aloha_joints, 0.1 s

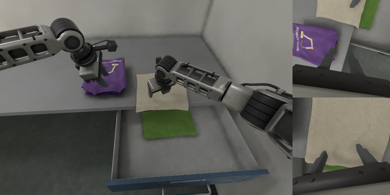R joints 60 14 -73 66 45 -71 28, 581 -61 847, 35 4 -94, 39 -91 11, 80. L joints 82 44 -87 99 74 -70 -30, 521 156 979, 30 -17 -94, -95 -8 -29, 40. Torso joints 462. Base. Head 0 49. Camera 118 0 1332, 66 0 -75, 0 -100 0
[1.425, 0.769, -1.511, 1.726, 1.300, -1.229, -0.525, 0.36, 1.045, 0.239, -1.275, 1.154, 0.786, -1.242, 0.486, 0.73, 0.462, 0.000, 0.000, 0.000, 0.001, 0.850]

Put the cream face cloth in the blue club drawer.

[1.436, 0.700, -1.541, 1.672, 1.290, -1.218, -0.505, 0.36, 1.069, 0.262, -1.291, 1.144, 0.822, -1.234, 0.332, 0.68, 0.461, 0.000, 0.000, 0.000, -0.001, 0.849]
